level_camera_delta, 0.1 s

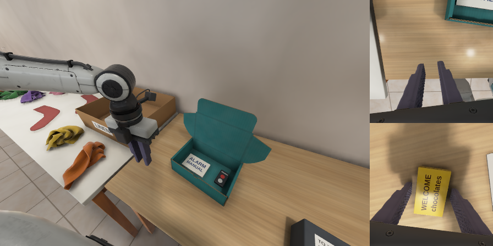R 634 496 -7, 0 100 0, 66 0 -75, 74. L -138 348 252, 0 100 0, 93 0 -35, 25. Base. Camera 510, 0 61 79, 100 0 0

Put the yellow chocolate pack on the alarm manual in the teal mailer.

R500500500500500500479 L500500500 B500500500
